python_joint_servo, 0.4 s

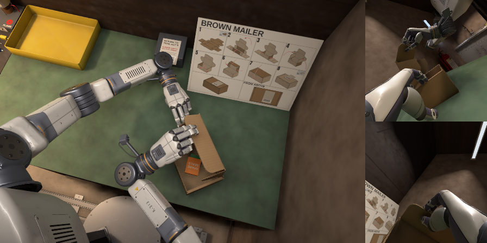R joints 55 -5 -105 94 -53 -103 94, 488 163 1132, 95 7 -31, 31 2 95, 0, tips 14 38 124, 23 51 126, 5 51 124, -10 43 56, -22 42 51. L joints 28 35 -18 52 117 -100 -105, 492 267 945, -4 -68 -73, 5 73 -68, 74, tips 15 -2 124, 23 -91 126, 6 -91 125, -10 -41 66, -22 -39 59. Torso joints 843. Base. Camera 357 -27 1871, 15 29 -94, 90 -43 1
right.servo_j([0.965, -0.087, -1.835, 1.633, -0.928, -1.802, 1.638])
right.gripper.move(0.000)
right.move_thumb(0.014, 0.038, 0.124)
right.move_index(0.023, 0.051, 0.126)
right.move_middle(0.005, 0.051, 0.124)
right.move_ring(-0.010, 0.043, 0.056)
right.move_little(-0.022, 0.042, 0.051)
left.servo_j([0.485, 0.606, -0.310, 0.905, 2.041, -1.746, -1.832])
left.gripper.move(0.074)
left.move_thumb(0.015, -0.002, 0.124)
left.move_index(0.023, -0.091, 0.126)
left.move_middle(0.006, -0.091, 0.125)
left.move_ring(-0.010, -0.041, 0.066)
left.move_little(-0.022, -0.039, 0.059)
torso.move(0.843)
base.move(0.000, 0.000, 0.000)

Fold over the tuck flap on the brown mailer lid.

right.servo_j([0.853, -0.105, -1.877, 1.397, -1.216, -1.771, 1.771])
right.move_thumb(0.017, 0.063, 0.113)
right.move_index(0.020, 0.037, 0.119)
right.move_middle(0.005, 0.041, 0.118)
right.move_ring(-0.010, 0.043, 0.055)
right.move_little(-0.021, 0.041, 0.052)
left.servo_j([0.491, 0.603, -0.319, 0.887, 2.026, -1.745, -1.841])
left.gripper.move(0.059)
left.move_index(0.023, -0.084, 0.127)
left.move_middle(0.007, -0.083, 0.124)
left.move_little(-0.021, -0.039, 0.060)
